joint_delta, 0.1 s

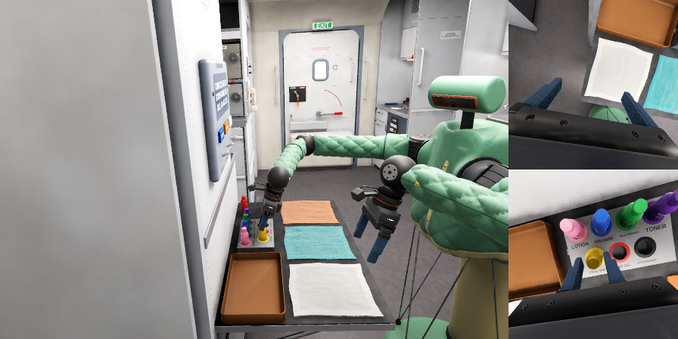R joints 89 29 -90 104 -111 85 -103, 802 8 96, 34 0 -94, -1 -100 0, 38. L joints -49 94 67 140 89 -88 55, 525 399 235, 34 0 -94, 0 -100 0, 110. Torso joints 578. Base. Camera 776 1135 694, 4 -95 -31, -100 -2 -5

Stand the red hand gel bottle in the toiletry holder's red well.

R506500505500507506498500 B500500500
